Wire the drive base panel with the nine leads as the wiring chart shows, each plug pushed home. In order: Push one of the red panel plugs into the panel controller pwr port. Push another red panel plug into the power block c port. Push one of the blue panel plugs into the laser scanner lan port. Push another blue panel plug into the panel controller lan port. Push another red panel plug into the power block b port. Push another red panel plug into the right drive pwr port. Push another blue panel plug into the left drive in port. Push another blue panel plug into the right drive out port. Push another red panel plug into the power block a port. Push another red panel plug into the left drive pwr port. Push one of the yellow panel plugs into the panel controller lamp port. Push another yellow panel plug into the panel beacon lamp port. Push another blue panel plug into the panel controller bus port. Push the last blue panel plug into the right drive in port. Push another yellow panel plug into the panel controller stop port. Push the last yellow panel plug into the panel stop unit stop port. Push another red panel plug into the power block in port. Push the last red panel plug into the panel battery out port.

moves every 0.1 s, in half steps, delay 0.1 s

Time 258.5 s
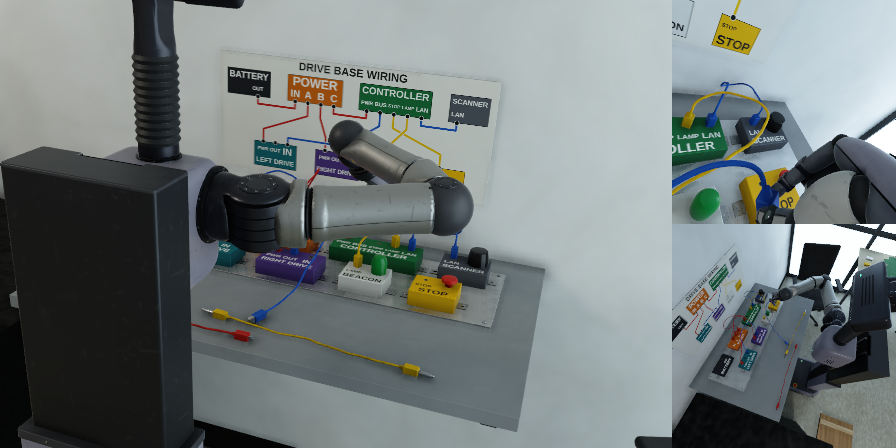C522 R527631594493596526597501523002t512529604i513550606m506538553r491536547e545595512

R439502623551552501500t505526489r500501500
R470514627550552497500
R498528628549552495500
R518548623544546493500
R528568615539540491500
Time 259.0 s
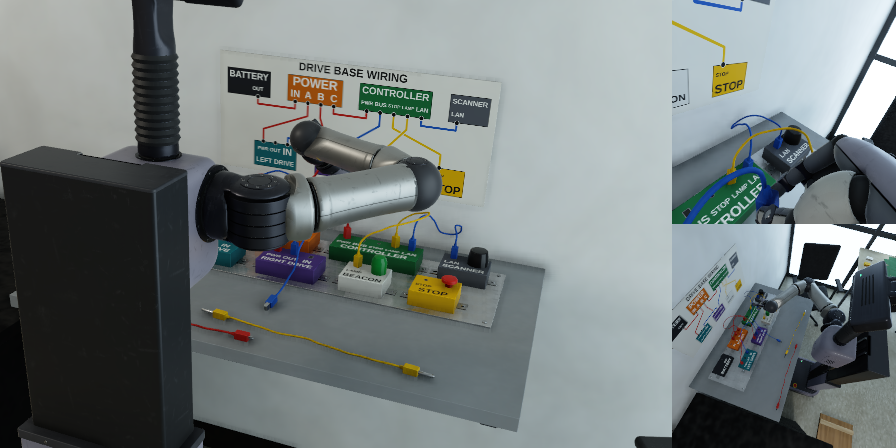C522 R518631620507582556599500487002t512529605i513550606m506538553r491537547e536597539

R529594600527528493500e441558574
R527612584519518493500
R522616562
R518606547
R512578530
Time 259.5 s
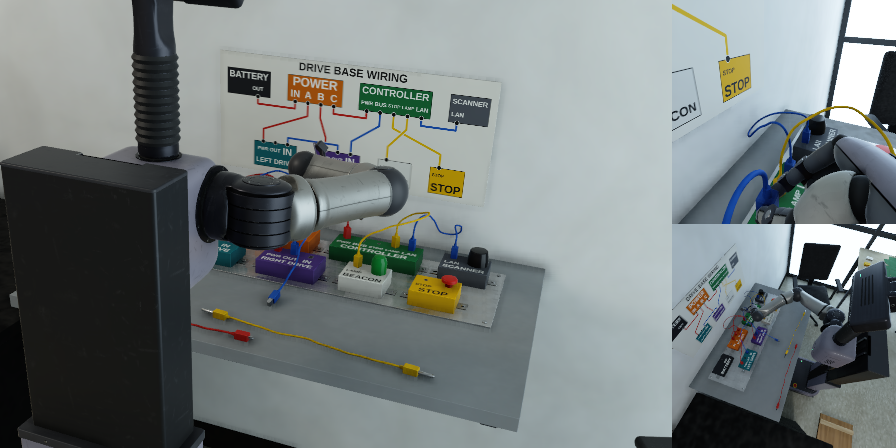C522 R523649640523570567595500468002t512529605i513550606m506538553r491537547e525607553

R508552516
R505526507
hold
R500502500
hold
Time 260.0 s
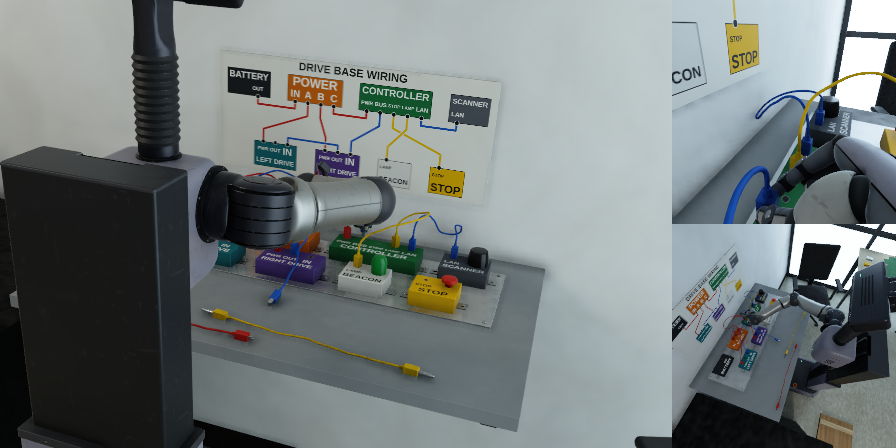C522 R525660644524569568595500467002t512529605i513550606m506538553r491537547e521612556

Rt506526489
hold
hold
hold
hold
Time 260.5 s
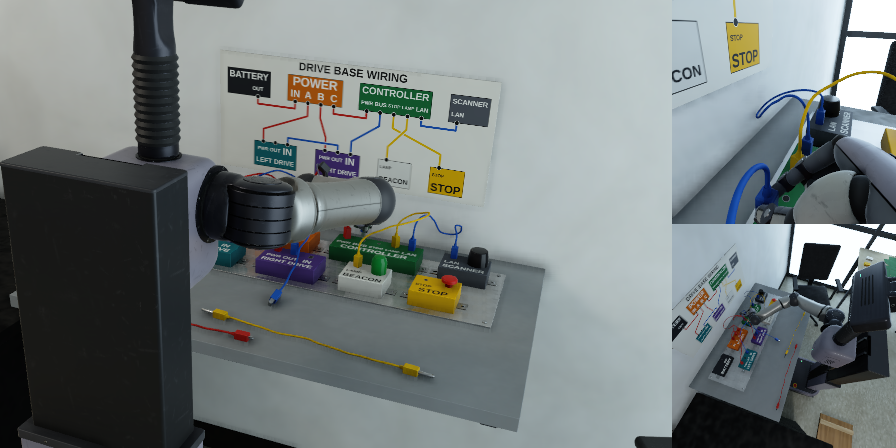C522 R525660644523570568595500467002t513529605i513550606m506538553r491537547e521612556

R497496497
hold
hold
hold
R497504497498496494500
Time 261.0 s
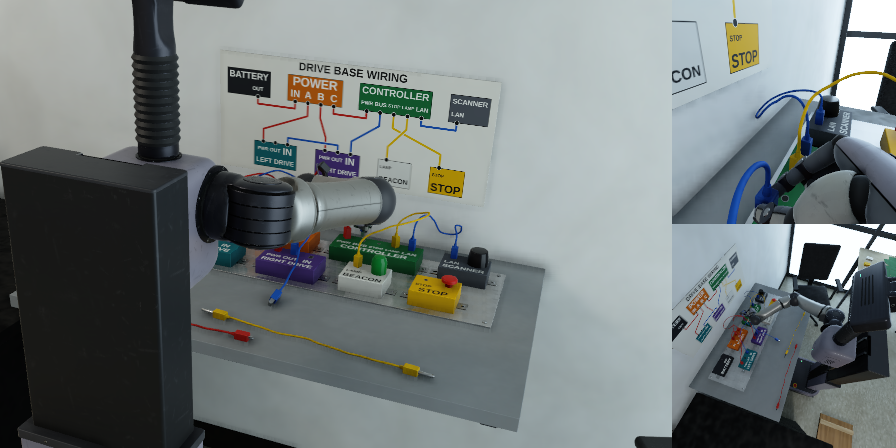C522 R525660644523570568595500467002t514529605i513550606m506538553r491537547e521612556

R496510495495494491500
R496512495495494491500t502525488
hold
hold
hold
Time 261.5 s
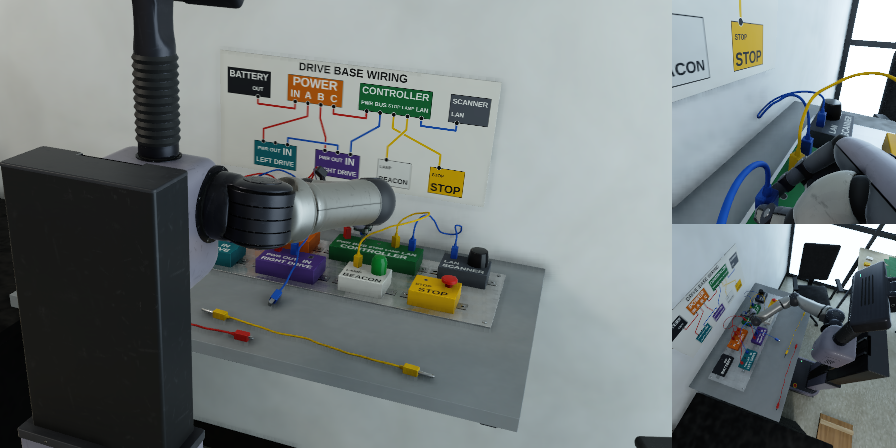C522 R525662644524570567595495470002t513529604i513550606m506538553r491537547e521613556

hold
hold
R496498501501500497500
R496500501501502496500
R496502501
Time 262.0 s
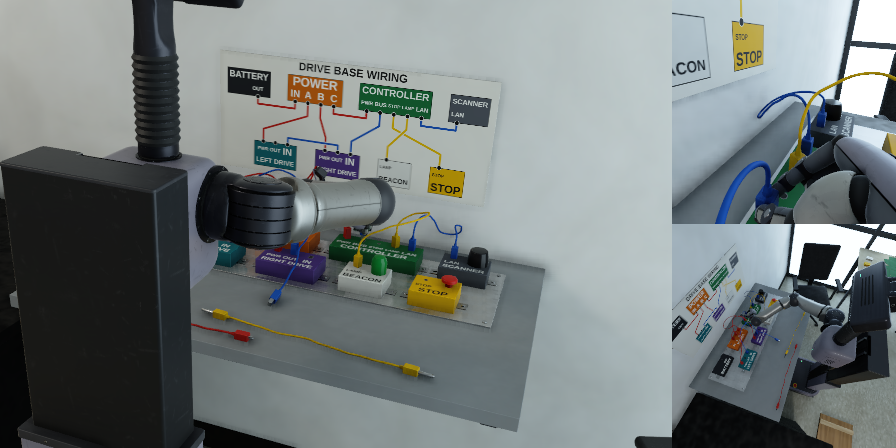C522 R525662644525570567595495470002t513529604i513550606m506538553r491537547e521613556

R496506501
R496508499499500498500
R497510499
hold
hold
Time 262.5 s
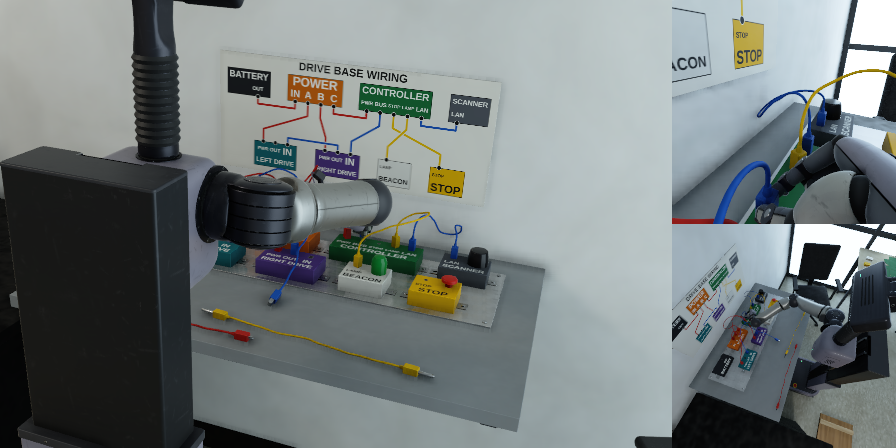C522 R525663644526570567595493470002t513529604i513550606m506538553r491537547e519614557

hold
hold
R496508499t504531485i507468482
R494514500t504532483i507467480
R492520501t504533483
R492524501i507467480
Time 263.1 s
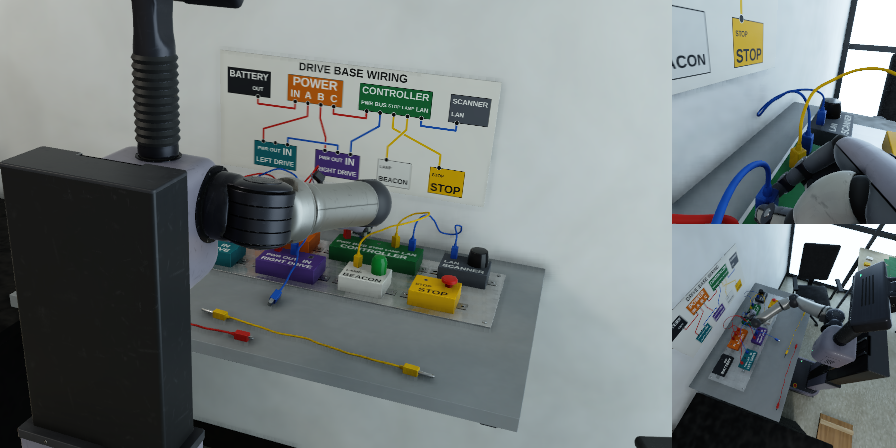C522 R524664644527569567595493470002t513529604i513550606m506538553r491537547e519614557

R492524501
R490530501
R491534503
R491538503
R491536505
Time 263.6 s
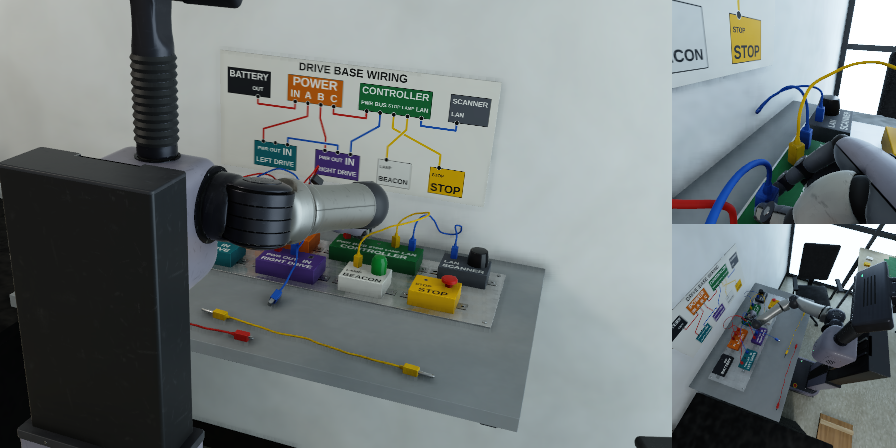C522 R524666643527568568595492469001t515530604i514551606m506538553r491537547e518616557

hold
R498522505
R502512506
R499506504
hold
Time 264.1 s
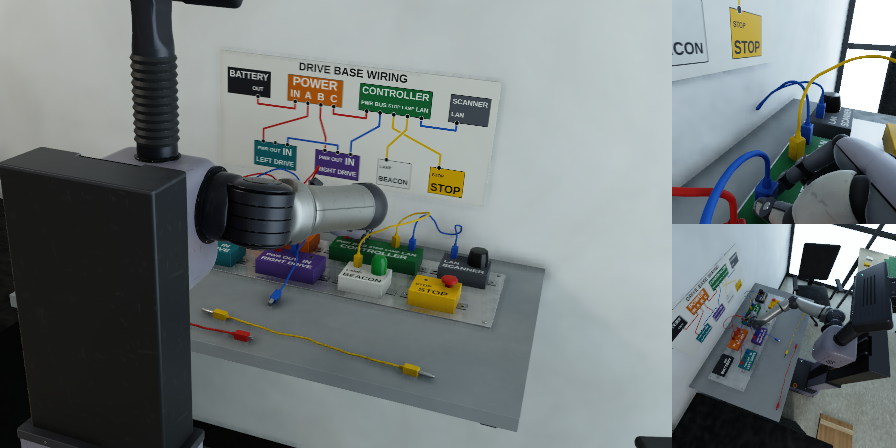C522 R524667643527569567595492469000t517532604i514552606m506537553r491537547e518616557

hold
hold
R499498503
R501488502t500524488i505472487
R501486502t500509497i502490497e505500496
Rt501499500i500501500
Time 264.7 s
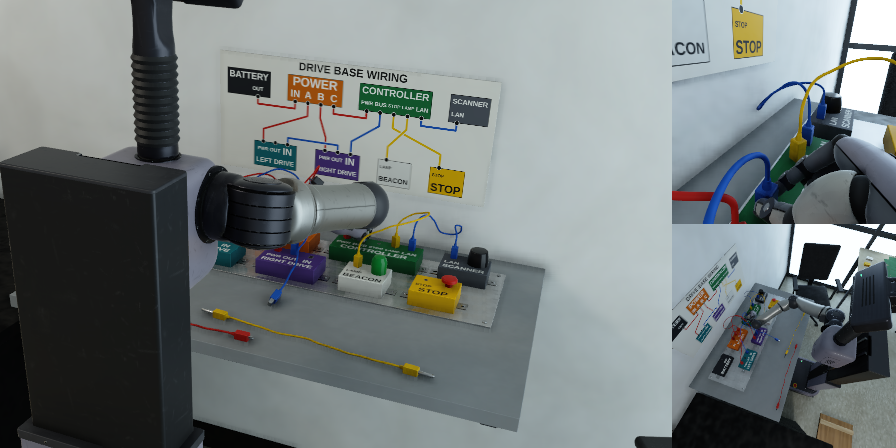C522 R524667644526570567595493470001t516531604i513552606m506537553r491537547e518615557

Rt501498500i500502500
Rt502498500i500503500
Rt501497500i500504500
Rt499493500i500504499m500500502r500499504
Rt497494500i500501499m500500505
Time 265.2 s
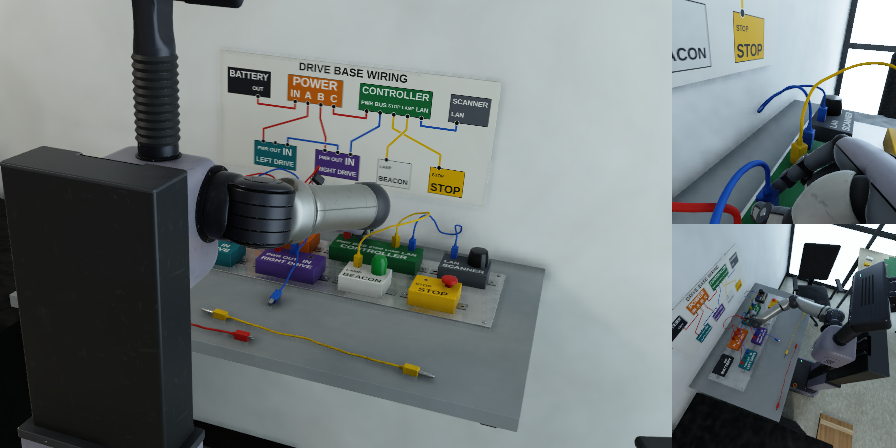C522 R524666644526570567595493470007t517527604i513557606m506537553r491537547e519615557

Rt497496500r500499504
Rt497499500m499500505r500499504
Rm499500505r501499504
Rm500500502r501499504
R499496498t499500500m500500502
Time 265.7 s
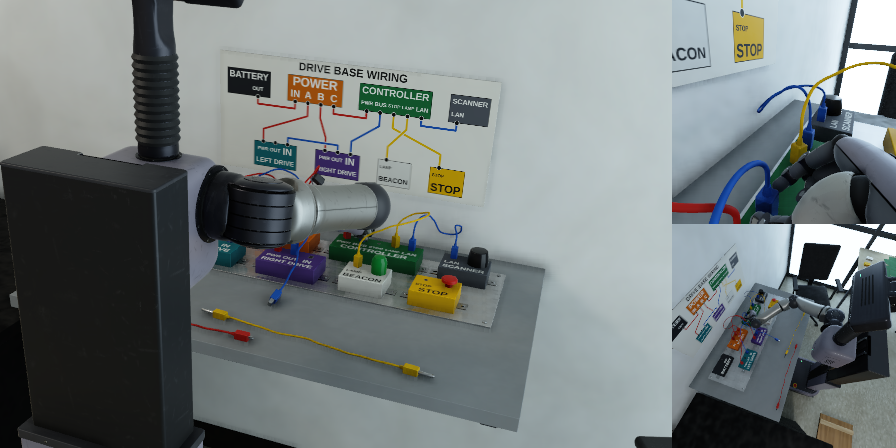C522 R524666644526570567595493470012t513522604i513557605m505537560r491535554e519615557

R499494498
hold
Rm500500501
R498496501
hold
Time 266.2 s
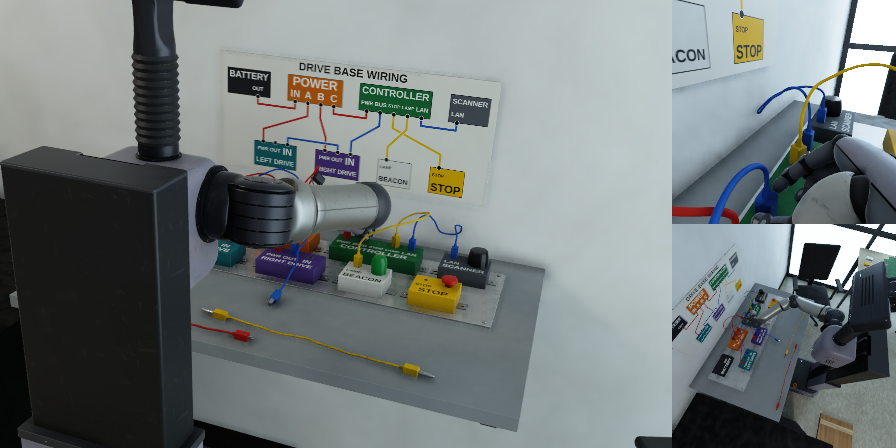C522 R524665644526570567595493470012t513522604i513557605m505537562r492534555e519615557

hold
R497498499
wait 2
R497498499e498480507
Re496460512
R496498499e488442521
Re483434523
Re477436525
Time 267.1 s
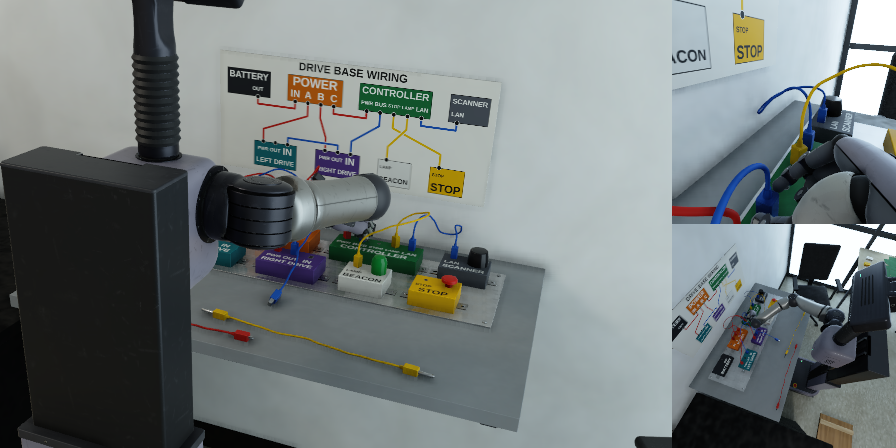C522 R524665644526570567595493470012t513522604i513557605m505537562r492534555e517608559

Re474436524
hold
hold
hold
hold
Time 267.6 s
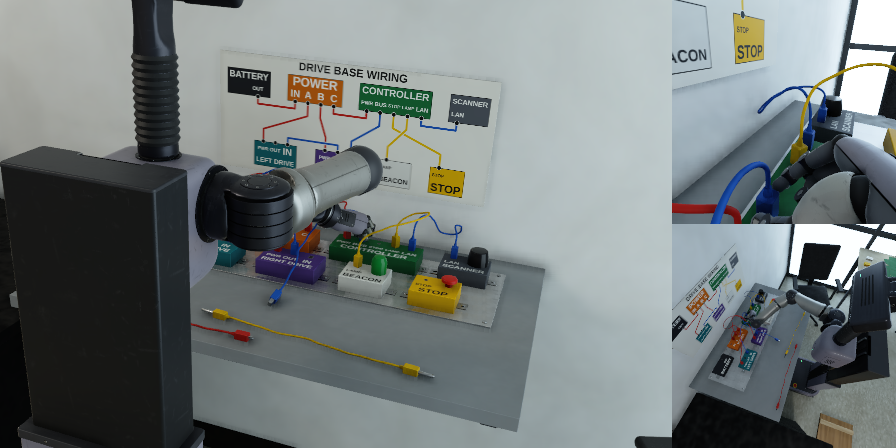C522 R524665644526570567595493470012t513522604i513557605m505537562r492534555e514600562

hold
R495494493
R493492486
R493500479500498500500
R492510477498494501500t500497500i500502500
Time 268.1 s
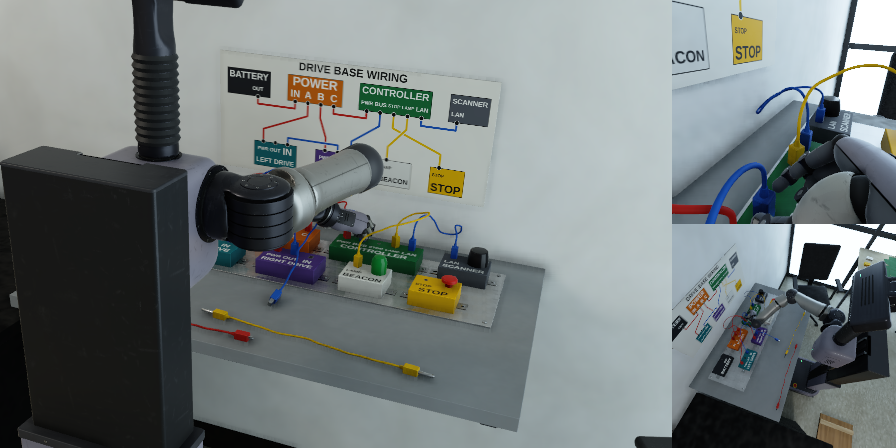C522 R524665643526570567595493470012t513522604i513557605m505537562r492534555e515599562

R492506477494484500500
R494496477490472501500
R496484476485460501500t500499500
R498478475481448500500
R498472475480442498500
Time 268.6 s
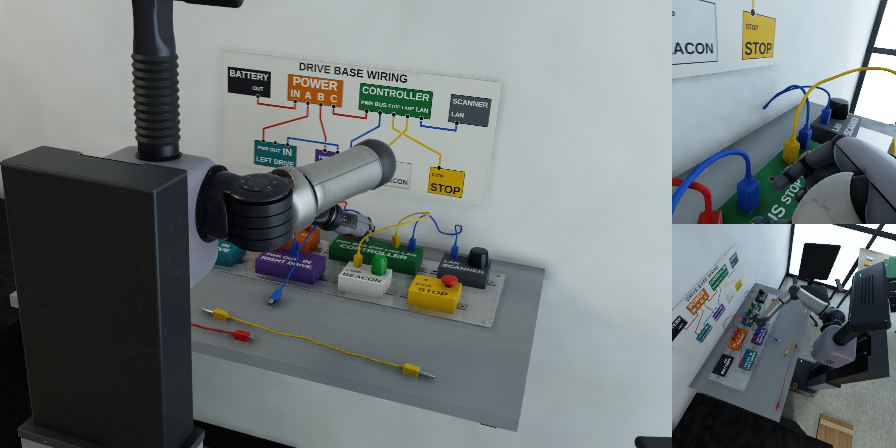C522 R523665638515574566599492486016t512519604i513559605m505537562r492534555e520596558

R500468475480438497500
R498466471479436495500
R495464468478436493500
R491466467478434491500
R484468467479434488500e533464436
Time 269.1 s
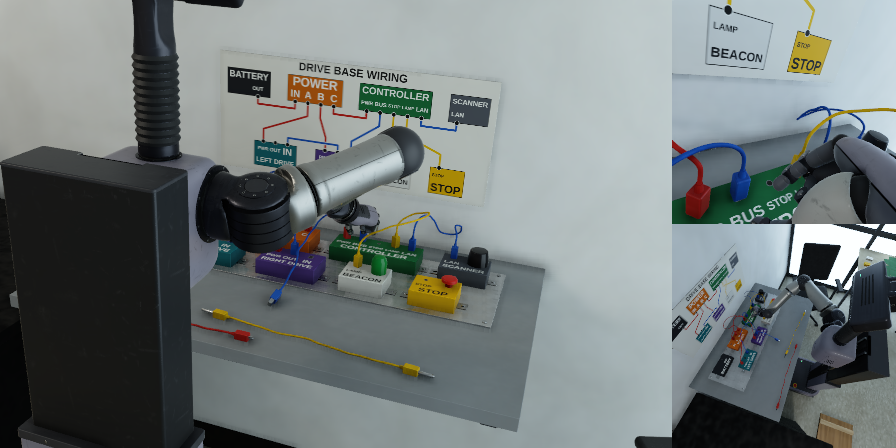C522 R522659633491583556595490529016t512519604i513559605m505537562r492534555e530586546

R476474468480434486500
R467478467482436485500
R461482467484436484500
R456484465486434484500
R453484461487434481500
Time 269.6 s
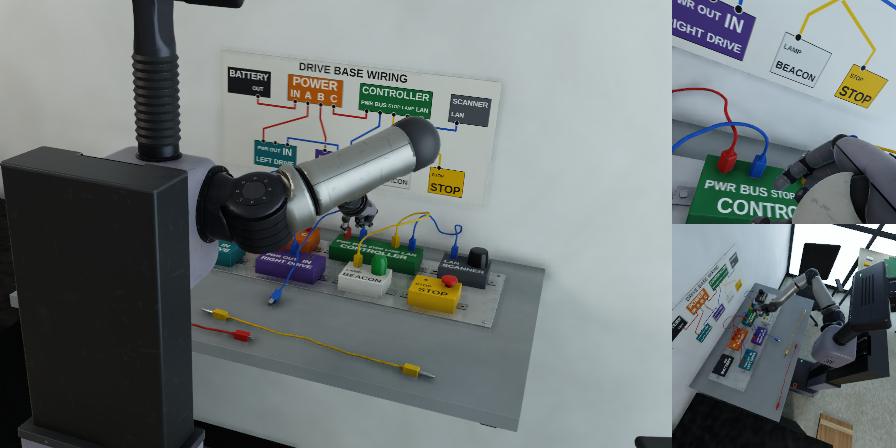C522 R516655626479590537571488569016t512519604i513559605m505537562r492534555e534579536

R449484458490434482500
R448486455494434483500
R447486451498434488500
R445488447500434494500
R445488445502432499500
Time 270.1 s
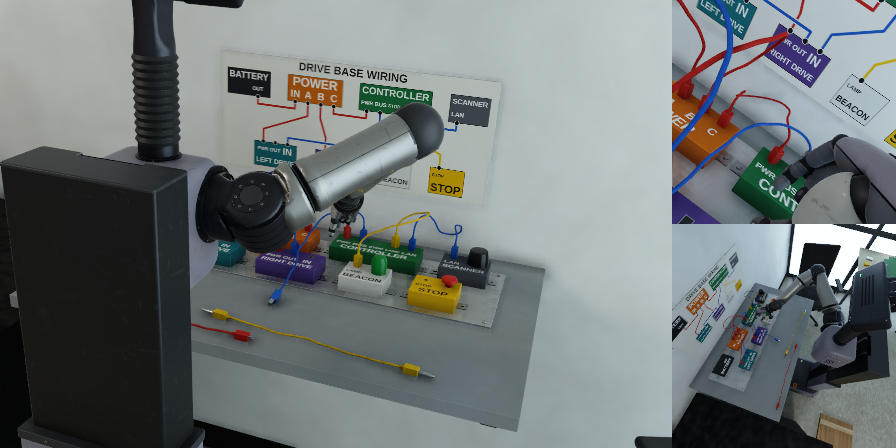C522 R505652616475595521528486595016t512519604i513559605m505537562r492534555e534571528

R443490446502432506500
R441492446503432509500
R440496449502432512500
R439498452502432512500
R439504458500430513500e489494523
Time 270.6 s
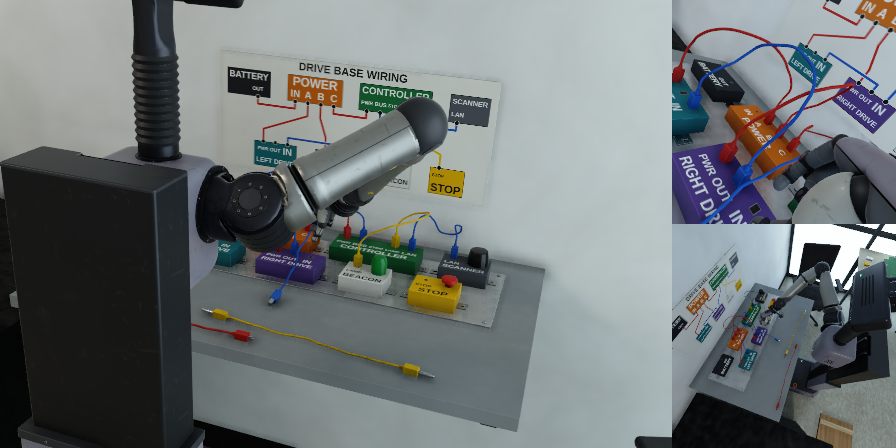C522 R495651606464593510487484598016t512519604i513559605m505537562r492534555e535569524

R440508462498430513500
R441514472498432511500
R444518479496432512500
R445524488496432512500
R446530496494432513500
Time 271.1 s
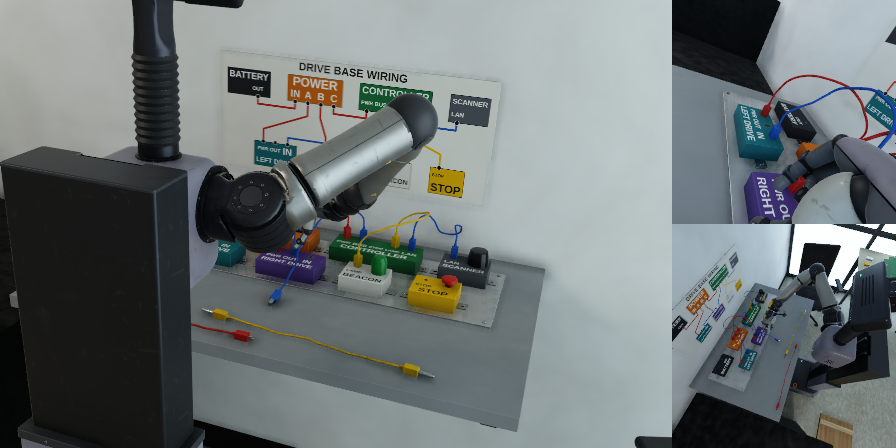C522 R483653599457590490445483582016t512519604i513559605m505537562r492534555e532569532

R444536503493432511500
R445540511493432511500
R445542519493438509500
R448542522494446508500
R459532516496458506500
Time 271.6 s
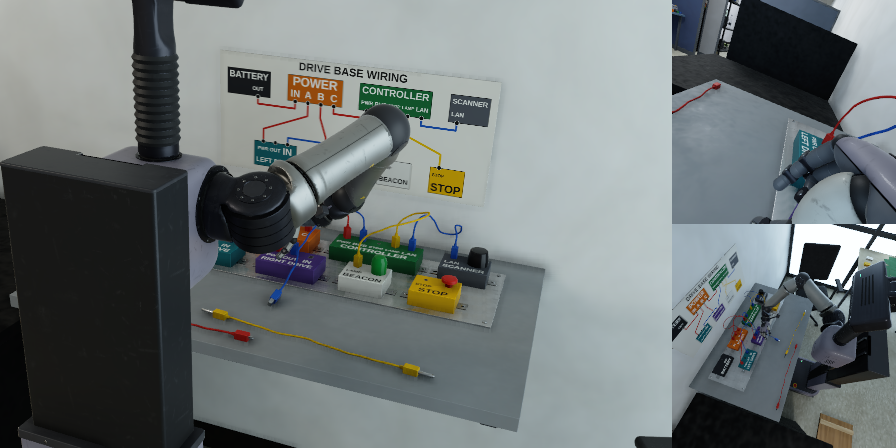C522 R473661600461586467416481550016t512519604i513559605m505537562r492534555e523578550

R471518508497470503500
R484508502499482503500
hold
hold
hold
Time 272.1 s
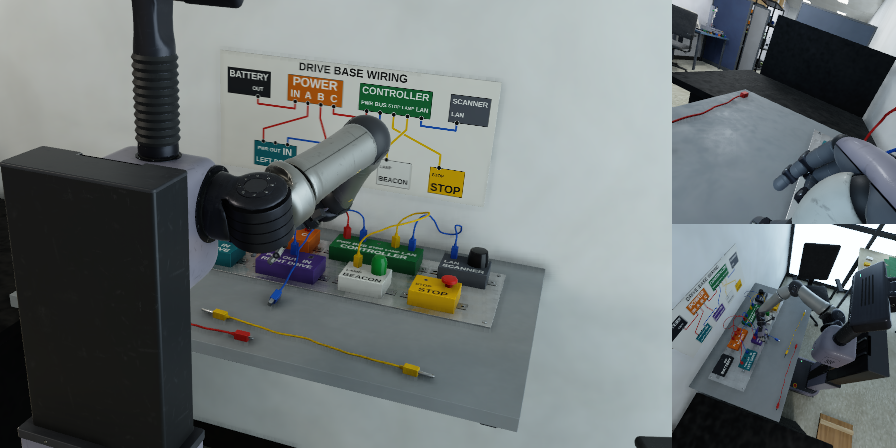C522 R469664601465584459409479535016t512519604i513559605m505537562r492534555e516585559

hold
R497498499 B500499500
B499490499
B499476498
R505498496500500500500 B498465497
B498464497
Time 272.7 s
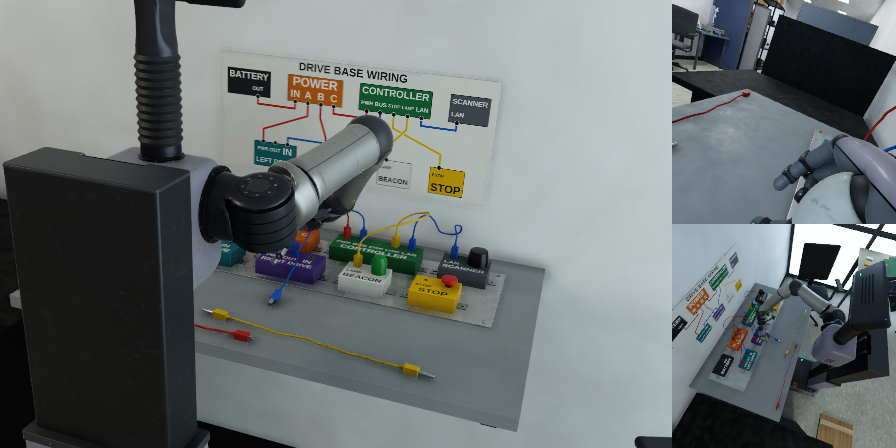C522 R472664600465584458409480535016t512519604i513559605m505537562r492534555e521585557

B498474498
hold
hold
hold
hold
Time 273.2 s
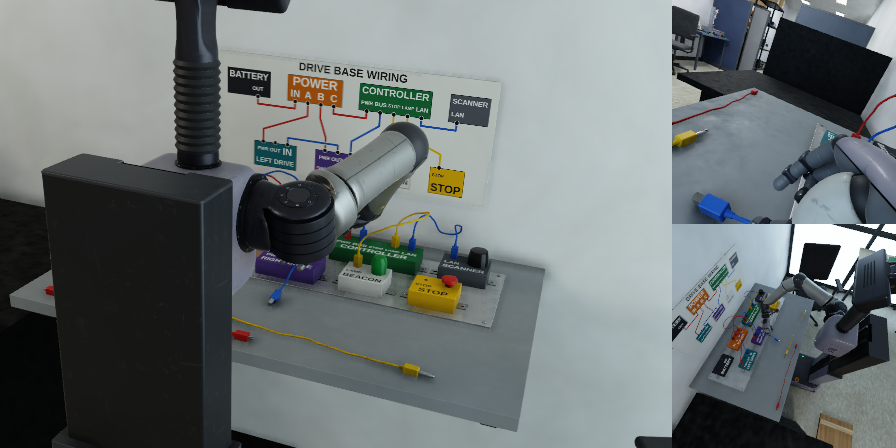C522 R484664595465584459409479536016t512519604i513559605m505537562r492534555e531585552

hold
hold
hold
hold
hold
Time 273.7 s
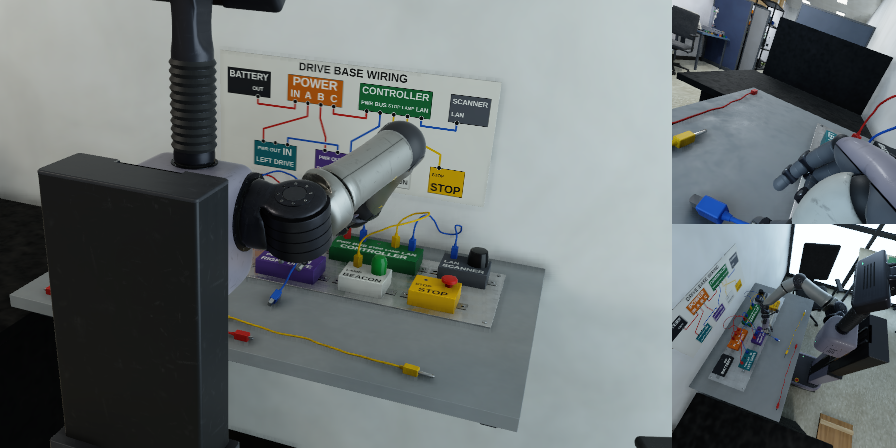C522 R484664595465584459409479536016t512519604i513559605m505537562r492534555e531585552

hold
R491510488506498498500t500501500
R486522478511496494500t500507499i500494499m500500499r500500499
R478536463518494491500t500502500i499498500m500499500r500499500
R474544456524492489500t501507499i501493499r500500499
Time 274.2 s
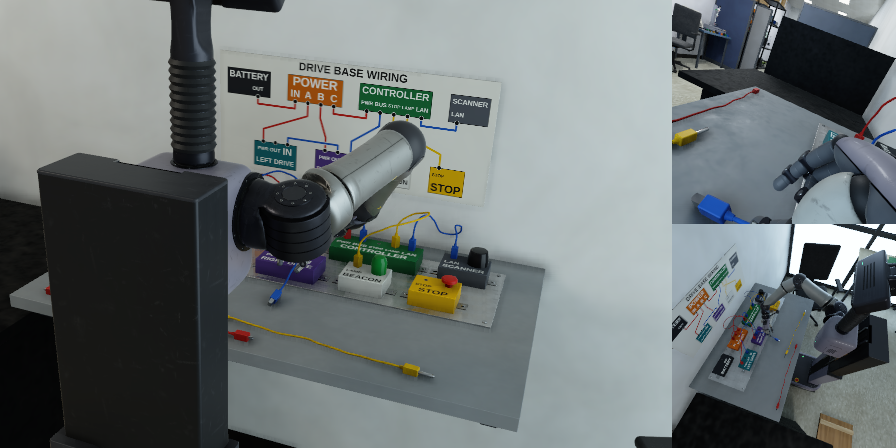C522 R483666594466585460408479535014t513521604i513558605m505537562r492534555e531585552

R473548454524492489500t500498501i500502501m500500501r500500501
R475546460520494491500
R481538471
R487528481t500498500
R492516490
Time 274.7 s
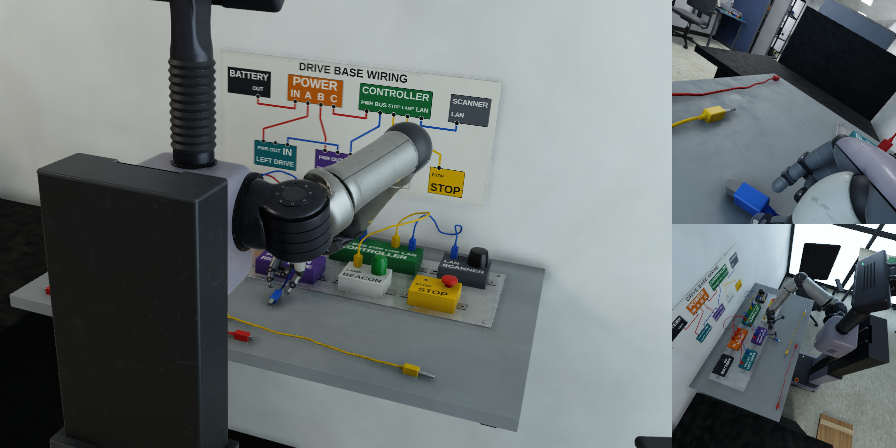C522 R479675586473592471406481528012t512522605i513558606m505537562r492534556e534586550

hold
R497502497
Rt500505500i500494500
Rt500506500
Ri500493500
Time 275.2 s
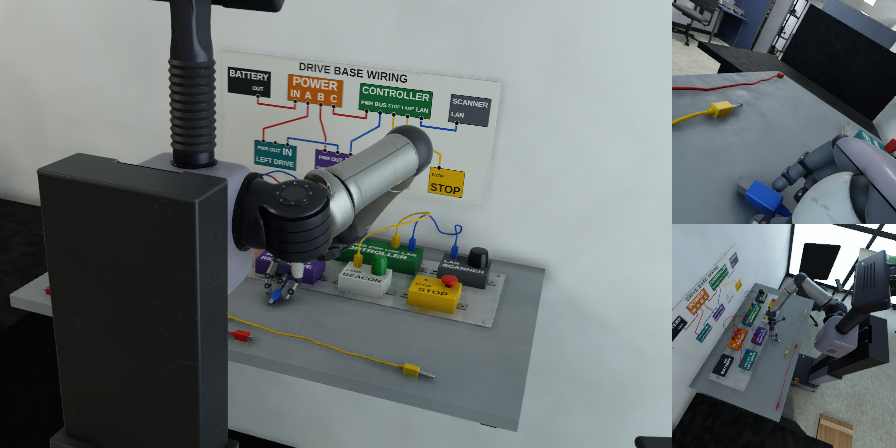C522 R479677585473592472406481528012t513522605i513557606m505537562r492534556e534587550

Rt500505500i500493500
Rt500503500i500496500
Rt501509497i502489496m500500499r500500499
Rt502518493i504481491m500500497r500500497
Rt503525489i505475487
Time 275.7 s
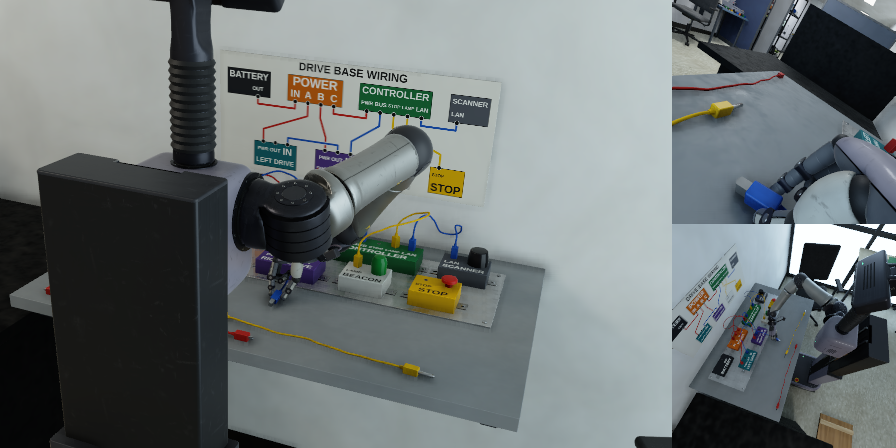C522 R479677585473592472406481528004t513526605i513550606m505537562r492534556e534587550

Rm500500497
Rt505525489i501476488m500500497r500500498
Rr500500498
Rm500500497r500500498
hold
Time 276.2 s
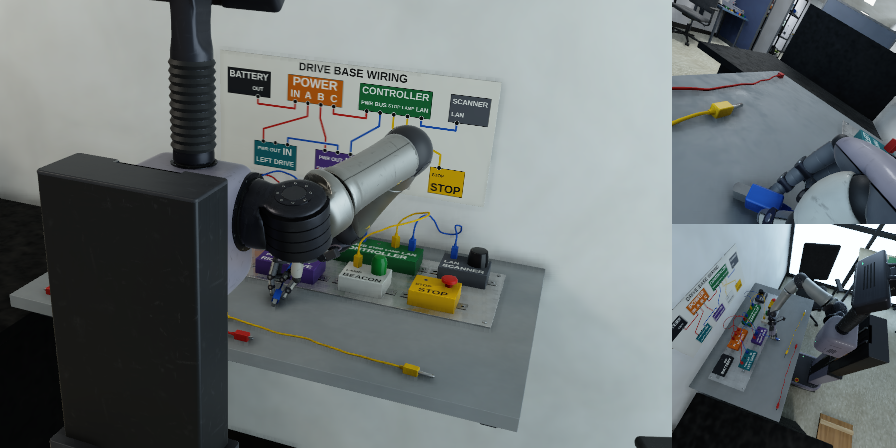C522 R479677585473592472406481528002t511528604i513549605m505537558r492534552e534587550

Rm500500497r500500498
hold
hold
R498492501m500501498r500501498
R501484502
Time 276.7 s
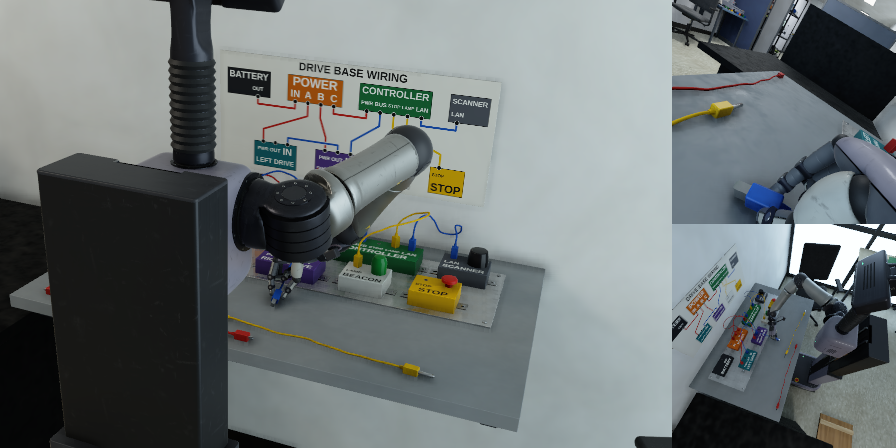C522 R479677585473592472406481528002t511528604i513549605m505537554r492534549e534587550

R502470506504500499500
R506460511508500497500
R508454516516500492500t506524489r499501499
R512452521526502489500
R514456527538502482500
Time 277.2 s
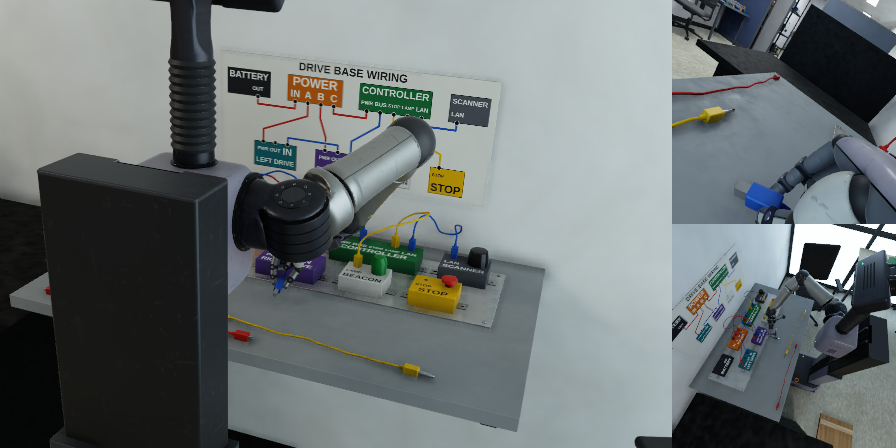C522 R480670588476595479405482526003t513528604i513549605m505538553r491536547e535580547

R517460530548504479500
R518466532553504475500
R519468534556506473500
R519470534558506473500
R519470534558506473500
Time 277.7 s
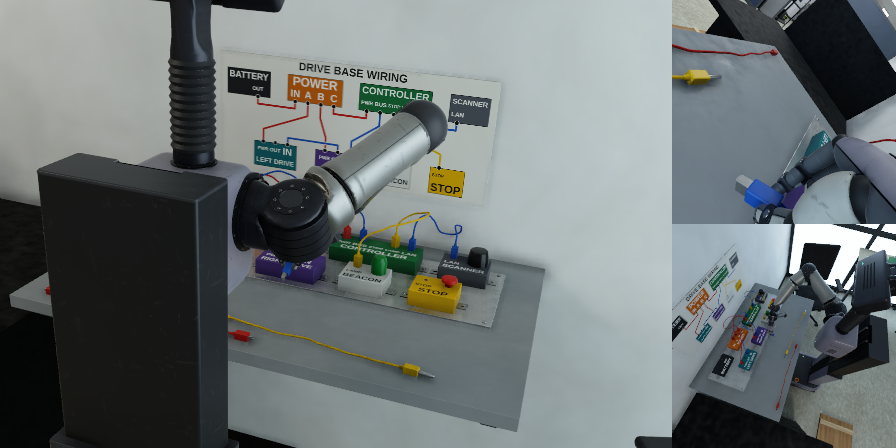C522 R484664595490599510404488524003t514528604i513550605m505538553r491536547e538574541

R519472534558506473500
R519474536559508475500
R517476536559508475500
R517480536559510475500t502524490
R516484539559510475500
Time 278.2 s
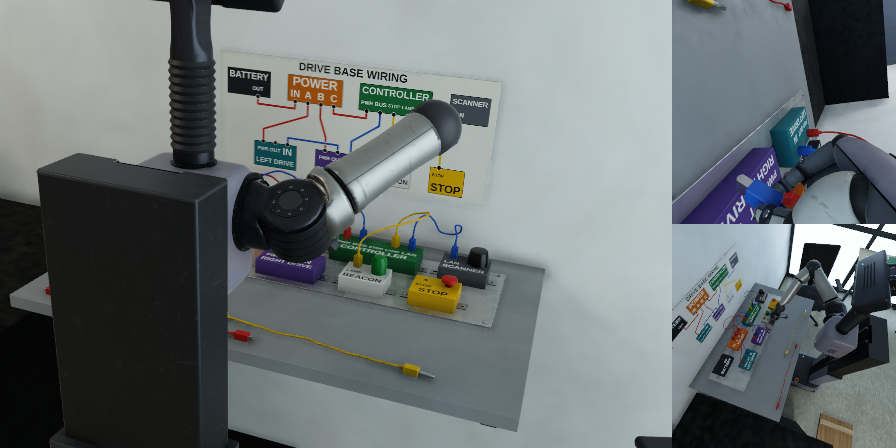C522 R489659603508587548403495526003t515528604i513550605m505538553r491536547e542572534

R515490541559510475500e529552492
R516498545556510478500e524564502
R516506545548510481500e518568508
R513512542539508484500e511562513
R511516536528506488500
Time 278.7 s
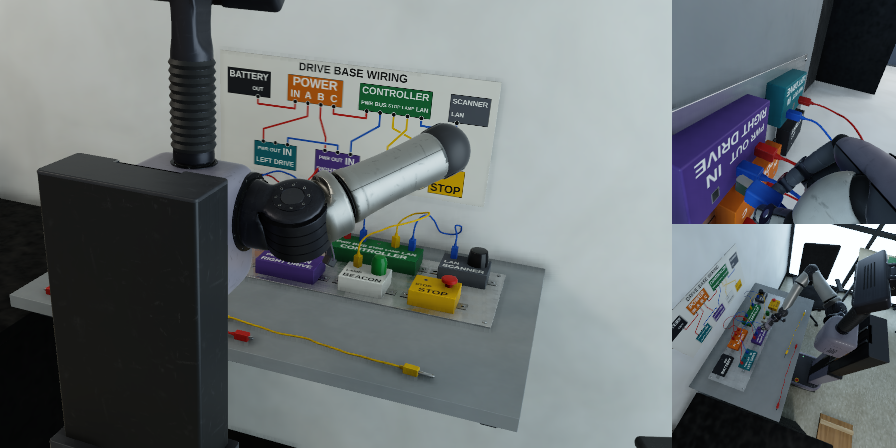C522 R493657613524562575405499531003t514528604i513549605m505538553r491536547e547581534

R508516527
R505514519t501524490
R502508510504500499500
hold
hold
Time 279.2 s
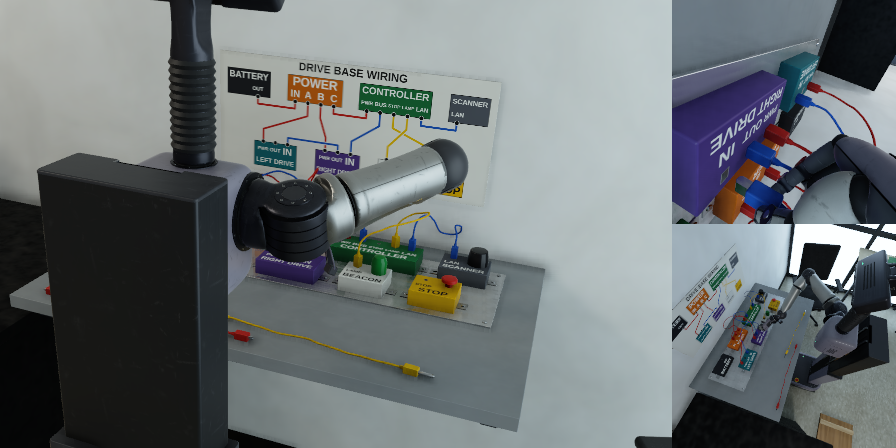C522 R495660618528553580406500533003t513528604i513549605m505538553r491536547e547588536

hold
hold
R496506501497496497500
R496512501494492496500
R497514503494492496500
R498514501
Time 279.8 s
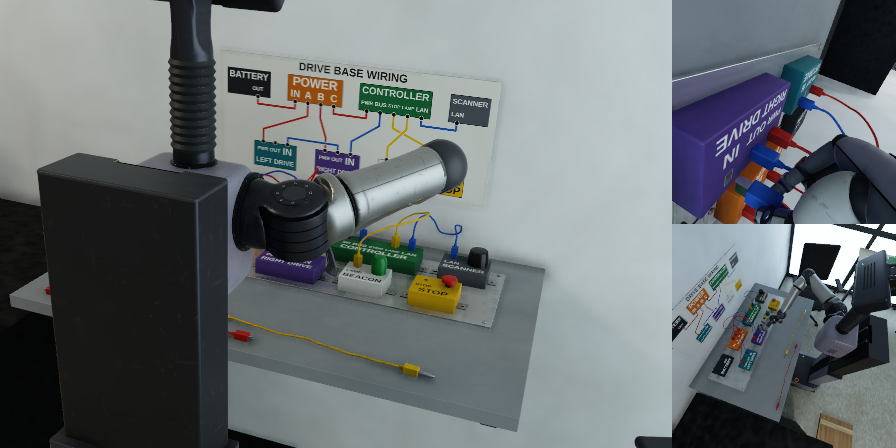C522 R495661618527554580405502531003t513528604i513549605m505538553r491536547e547588536

R497514499
R497514499499498498500
hold
hold
hold
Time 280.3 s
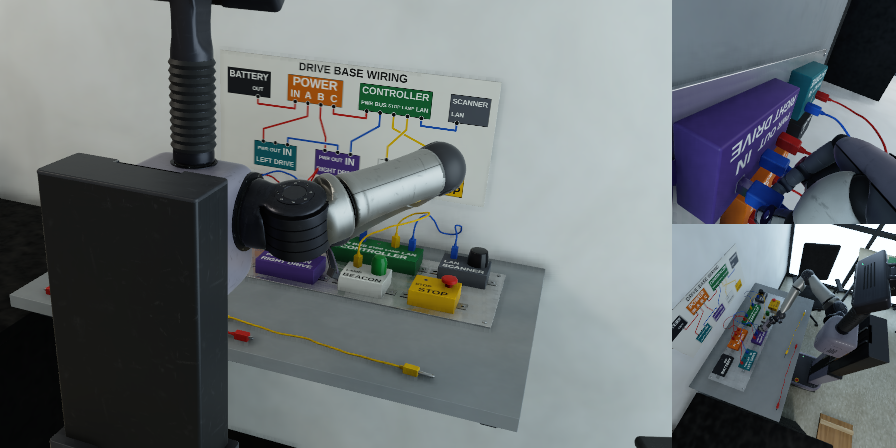C522 R494664618526554580404503529003t513528604i513549605m505538553r491536547e546590537

R498502501
hold
hold
R500508500t503528487i506472485
R502514499t504531484i507468481
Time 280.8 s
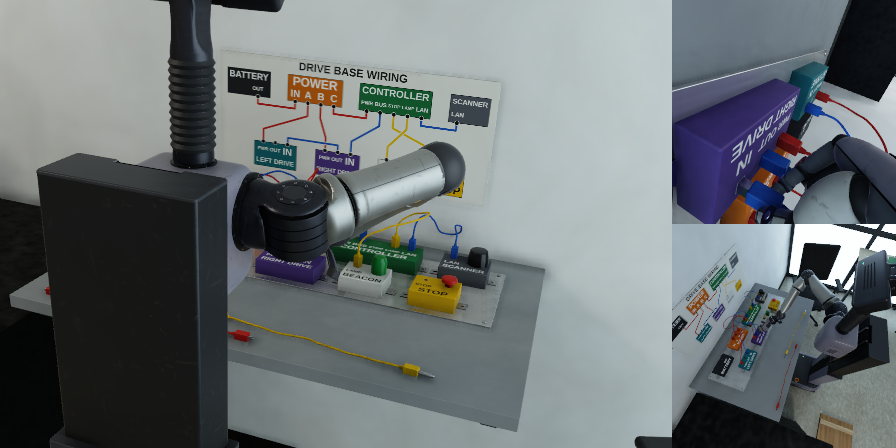C522 R494664618526554580404503529003t512528604i513550605m505538553r491536547e546590537

R504520499t504532484
R506526498
R508532497i507467480
R508530499
R508534499
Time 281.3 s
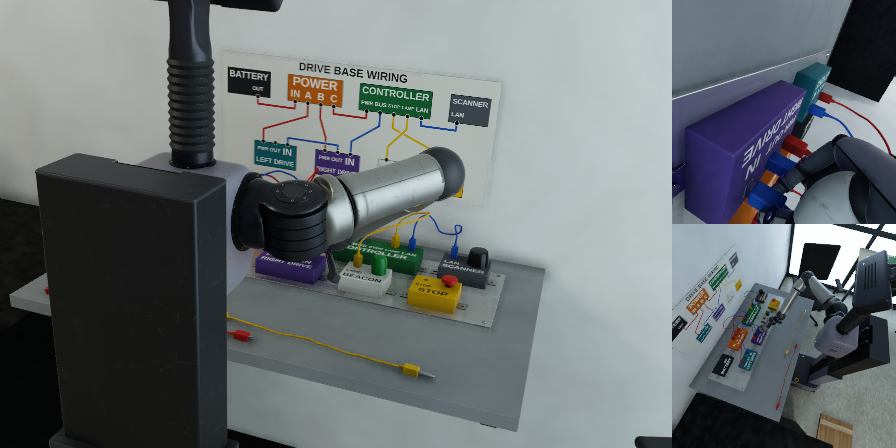C522 R495666618526553581404503529002t511529604i513550606m505538553r491536547e547592537

R508536499
R509534501
hold
R505516502
R501508502
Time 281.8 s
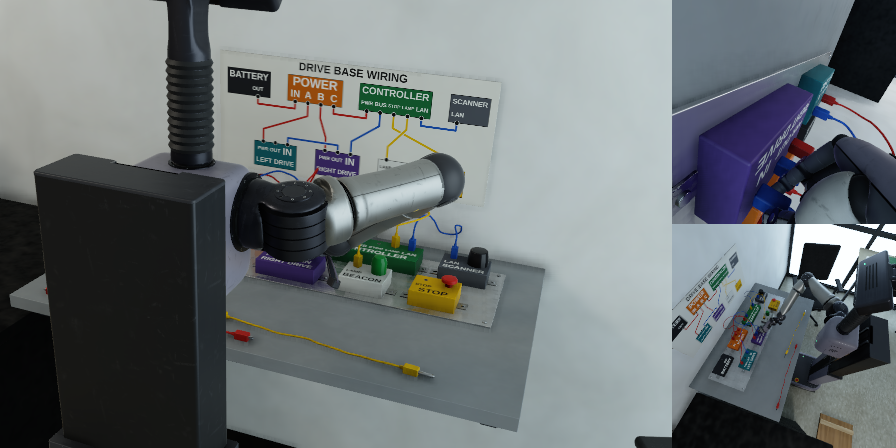C522 R495668618526553581404503528001t507530603i513551606m505538553r491536547e547595537

R501506502
hold
hold
hold
R501498502
R498488501t506524489i505473487
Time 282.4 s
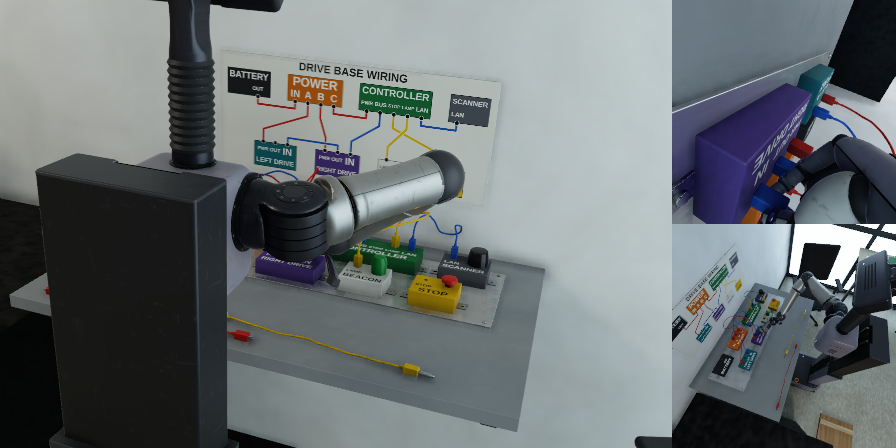C522 R495667618526554580404503529002t508530603i513551606m506538553r491536547e547593538

R498486501t502509497i502490497
R498488501t499499500i500501500
Rt498498500i499502500
Rt498497500i499503500
Rt498496499i499503499
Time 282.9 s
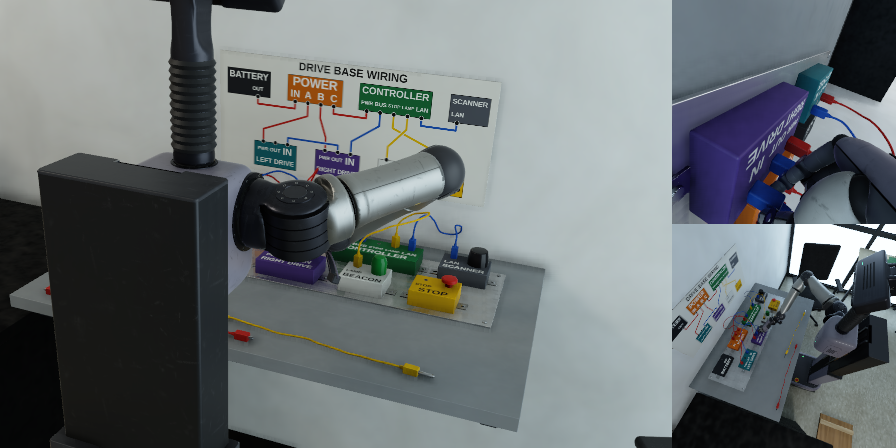C522 R495666618526555580404503529005t510528604i513553606m505538553r491536547e546591538

Rt501495500i499504499m500498503r500499504
Rt503496500i500503499m500499503r501498505
Rt503498501i500501500m500499506r501498506
R497498499t502499501r500499504
Rt502500501m500500503r500500503
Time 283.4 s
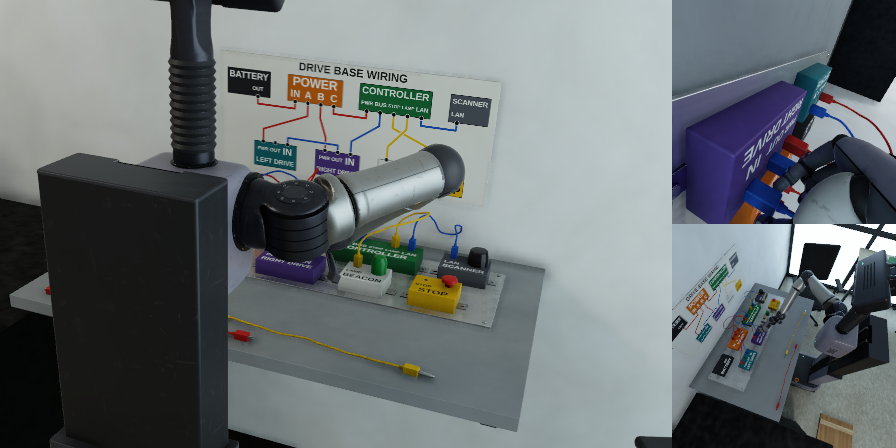C522 R495666618526555580404503529012t511522604i513557605m506537556r492534552e546591538

R497496499m500500502r500500502
Rt501500500m500500502
R495502491501500502500r500500501e506510494
R491506480503500501500m500500502e510518488
R485498463503498501500
